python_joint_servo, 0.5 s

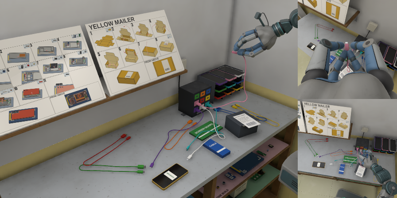R joints 35 -21 -20 111 -58 35 133, 551 69 426, 57 57 -59, 21 -80 -57, 17, tips 0 -26 158, 26 0 157, 0 10 156, -10 0 156. Torso joints 578. Base. Camera -368 1014 854, 78 -41 -47, -47 -88 -1
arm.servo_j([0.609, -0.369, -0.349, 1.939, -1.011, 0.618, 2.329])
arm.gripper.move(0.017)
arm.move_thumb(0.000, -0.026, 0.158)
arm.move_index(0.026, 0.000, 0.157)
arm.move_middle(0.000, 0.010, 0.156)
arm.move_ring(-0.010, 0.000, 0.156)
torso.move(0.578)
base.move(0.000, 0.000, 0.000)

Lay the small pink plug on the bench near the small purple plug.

arm.servo_j([0.410, -0.451, -0.214, 1.828, -1.028, 0.609, 2.305])
arm.gripper.move(0.002)
arm.move_middle(0.000, -0.005, 0.147)
arm.move_ring(0.005, 0.000, 0.147)
